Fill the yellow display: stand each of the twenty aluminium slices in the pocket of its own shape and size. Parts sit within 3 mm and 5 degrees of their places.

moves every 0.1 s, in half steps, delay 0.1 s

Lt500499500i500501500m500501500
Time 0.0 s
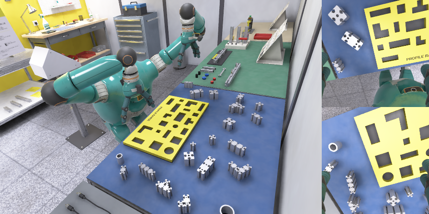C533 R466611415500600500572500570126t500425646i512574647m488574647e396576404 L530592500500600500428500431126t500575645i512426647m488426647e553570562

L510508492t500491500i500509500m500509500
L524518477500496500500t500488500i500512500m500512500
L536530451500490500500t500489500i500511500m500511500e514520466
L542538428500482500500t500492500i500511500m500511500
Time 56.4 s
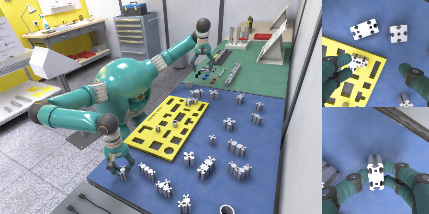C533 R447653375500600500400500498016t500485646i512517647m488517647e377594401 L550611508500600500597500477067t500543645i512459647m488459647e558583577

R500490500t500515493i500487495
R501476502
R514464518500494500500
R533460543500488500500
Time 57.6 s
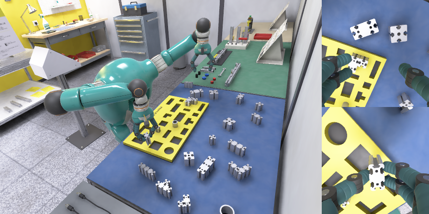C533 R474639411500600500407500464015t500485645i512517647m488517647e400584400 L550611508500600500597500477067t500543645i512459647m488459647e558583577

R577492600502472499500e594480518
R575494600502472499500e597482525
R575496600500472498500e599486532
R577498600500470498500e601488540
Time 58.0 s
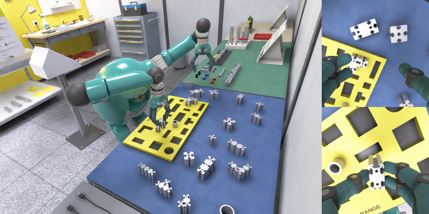C533 R490637433500600500417499445015t500485645i512517647m488517647e421579404 L550611508500600500597500477067t500543645i512459647m488459647e558583577

R577500600502470500500e602492549
R575502600502472500500
R575506600500472498500
R575510600500472498500
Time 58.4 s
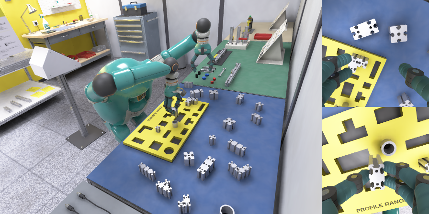C533 R506637455499600500431499428015t500486645i512517647m488517647e443577415 L551611508500600500597500477067t500543645i512459647m488459647e558583577

R569516592500474498500
R556526575500478498500e564514560
R538532550500484498500
R517532523
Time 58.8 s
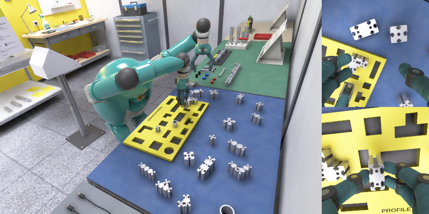C533 R522642476499600500447499415015t500486645i512517647m488517647e463581432 L551611509500600500597500477067t500543645i512459647m488459647e558583577

R503524505
hold
Rt500514494m500487495
hold
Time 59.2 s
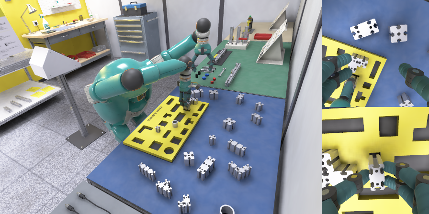C533 R523646477500600500449500414015t500486645i512517647m488517647e464583432 L550611508500600500597500477067t500543645i512459647m488459647e558583577

hold
R501502502493502504500
R503502505486504509500
hold
hold
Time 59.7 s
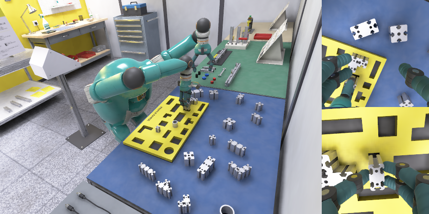C533 R523646478496600494447493415015t500485645i512517647m488517647e466582436 L551611509500600500597500477067t500543645i512459647m488459647e558583577

hold
R500500500
hold
R500504500
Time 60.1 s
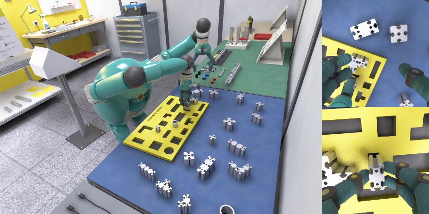C533 R523646478496600493447492415015t500485645i512517647m488517647e466582436 L550611508500600500597500477067t500543645i512459647m488459647e558583577

R500510500500498500500
R500512500
R500512500
R500512500
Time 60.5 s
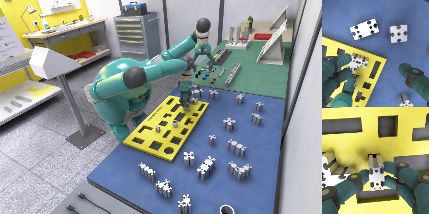C533 R523648478496600493448492415015t500485645i512517647m488517647e466583436 L550611508500600500597500477067t500543645i512459647m488459647e558583577

R500512500
R500510500
R500510500
R500512500
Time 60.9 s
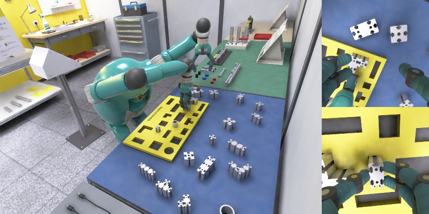C533 R523650478496600493448492415015t500485645i512517647m488517647e467584435 L550611508500600500597500477067t500543645i512459647m488459647e558583577

R500512500
R500500500
hold
hold
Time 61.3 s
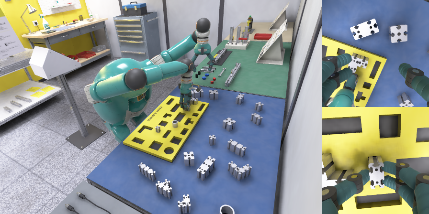C533 R523651478497600493448493415015t500485645i512517647m488517646e467584435 L550611509500600500597500477067t500543645i512459647m488459647e558583577

hold
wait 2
R500500500t500507498i500493498m500493498
R500498500t500501500i500499500m500499500
Rt500499500i500501500m500501500
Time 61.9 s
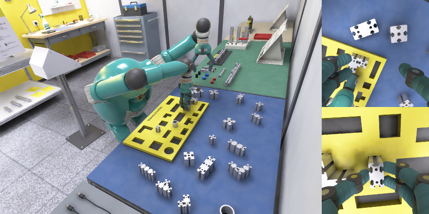C533 R523651478496600493448492415015t500485646i512517647m488517647e467584435 L550611508500600500597500477067t500543645i512459647m488459647e558583577

R500496500t500498500i500503500m500503500
R500488500t500497499i500504499m500504499
R500478500t500497500i500504500m500504500
R500462500t500496500i500502500m500502500
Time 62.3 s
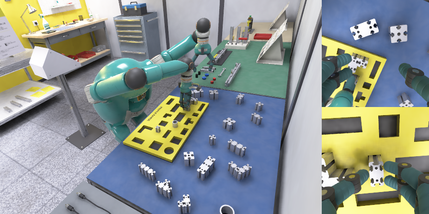C533 R523648478496600493448492415023t500481645i512521646m488521646e466583435 L550611508500600500597500477067t500543645i512459647m488459647e558583577

R500446498
R500436498502500499500t500497500m500499500
R500436500505500497500
R500446500507500496500
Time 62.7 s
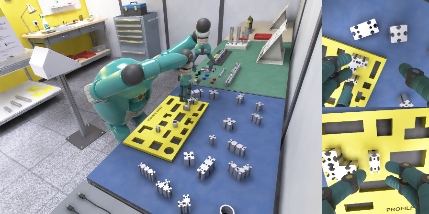C533 R523635478498600495448495415027t500478646i512522647m488521646e464578436 L550611508500600500597500477067t500543645i512459647m488459647e558583577

R500464498509500496500
R500482498507500497500
hold
hold
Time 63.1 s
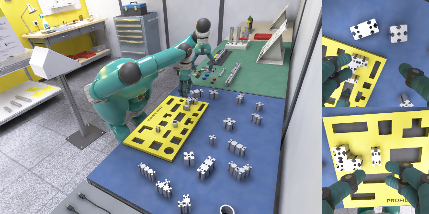C533 R523630478500600500448500415027t500477646i512522647m488521646e462577434 L550611508500600500597500477067t500543645i512459647m488459647e558583577

hold
B500499502
B500496508
B499491518
R498500500 B498486528
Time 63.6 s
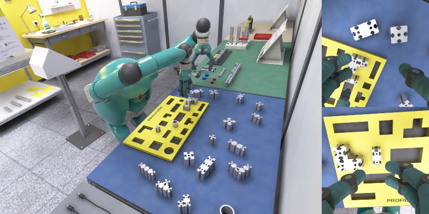C533 R523631478500600500449499414027t500477646i512522647m488521646e463577434 L550611510500600500598500478067t500543645i512459647m488459647e555583579

B498482536
B498478544
B498474552
B498470558
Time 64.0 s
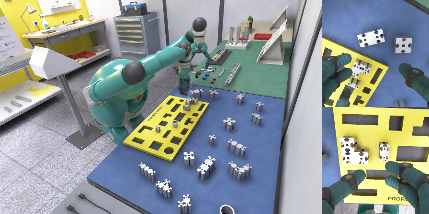C533 R523630484500600500458499409027t500477646i512522647m488521646e467577434 L547611518500600500599500488067t500543645i512459647m488459647e546583586

B498468563
B498466568
B498464572
B498463575
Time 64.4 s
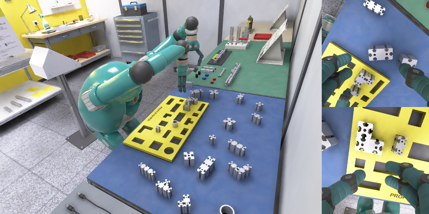C533 R520631495500600499479499402027t500477646i512522647m488521646e478577435 L536611533500600500600500509067t500543645i512459647m488459647e517583601

B498463575
B498463575
B498463574
B498464571
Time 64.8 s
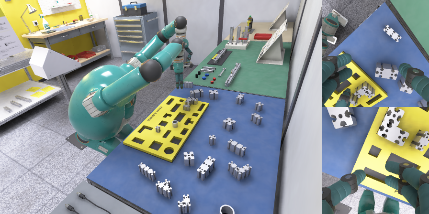C533 R515630506500600499501499400027t500477646i512522647m488521646e487577438 L521611547500600500595500532067t500543645i512459647m488459647e488583609

B498466567
B498469563
B498472557
B498475550
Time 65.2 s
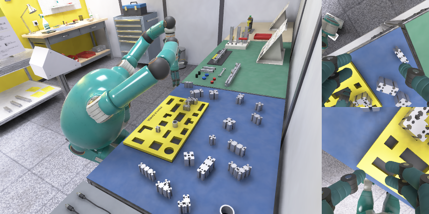C533 R509630513500600499519499402027t500477646i512522647m488521646e493577441 L508611555500600500588500548067t500543645i512459647m488459647e468583610

B498479542
B498483534
B498488526
B499492516
